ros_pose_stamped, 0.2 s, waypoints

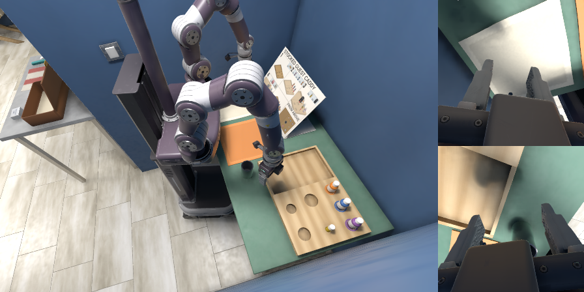R 352 -251 144, 5 -3 -100, -72 -70 -1, 80. L 288 328 180, 0 1 -100, -34 -94 -1, 48. Base. Camera 194 -629 973, -5 54 -84, 100 -1 -7
right_pose: {position: {x: 0.3523, y: -0.2507, z: 0.1443}, orientation: {x: 0.921, y: -0.389, z: 0.031, w: 0.006}}
right_gripper: {position: 0.0799}
left_pose: {position: {x: 0.2877, y: 0.3283, z: 0.1803}, orientation: {x: -0.985, y: 0.173, z: 0.002, w: 0.005}}
left_gripper: {position: 0.0481}
base: {forward: 0.0000, left: 0.0000, turn_left: 0.000}

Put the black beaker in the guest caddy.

right_pose: {position: {x: 0.3121, y: -0.2139, z: 0.1377}, orientation: {x: 0.924, y: -0.381, z: 0.013, w: 0.002}}
left_pose: {position: {x: 0.2876, y: 0.3282, z: 0.1804}, orientation: {x: -0.985, y: 0.173, z: 0.002, w: 0.005}}
